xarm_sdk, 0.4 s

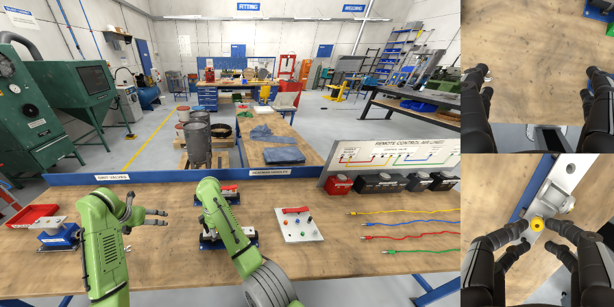R 505 47 96, 0 0 -100, -84 -55 0, 21, tips 18 -19 147, 18 18 146, -18 18 146, -18 -18 147. L 516 314 158, 38 -9 -92, 11 -98 14, 126, tips 18 74 147, 18 -74 147, -18 -74 147, -18 74 147. Base. Camera 122 -3 734, 84 -5 -54, -6 -100 0
right.set_servo_cartesian([505.4, 47.3, 95.8, -179.9, -0.2, -56.8])
right.set_gripper_position(142)
right.move_thumb(18.1, -18.6, 146.5)
right.move_index(18.4, 18.5, 146.4)
right.move_middle(-18.4, 18.2, 146.2)
right.move_ring(-18.4, -18.2, 146.5)
left.set_servo_cartesian([516.0, 313.7, 157.5, 171.0, -21.3, 9.8])
left.set_gripper_position(850)
left.move_thumb(18.4, 74.0, 146.6)
left.move_index(18.4, -74.1, 146.5)
left.move_middle(-18.4, -74.1, 146.5)
left.move_ring(-18.4, 74.1, 146.5)
base.move(0.0, 0.0, 0.0)

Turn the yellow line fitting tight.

right.set_servo_cartesian([505.5, 47.3, 96.0, -179.9, -0.2, -55.8])
right.set_gripper_position(105)
right.move_thumb(18.1, -14.6, 146.5)
right.move_index(18.4, 15.5, 146.4)
right.move_middle(-18.4, 15.5, 146.4)
right.move_ring(-18.4, -14.2, 146.8)
left.set_servo_cartesian([516.1, 313.6, 157.4, 171.1, -21.3, 9.8])
base.move(-0.1, -0.1, 0.0)
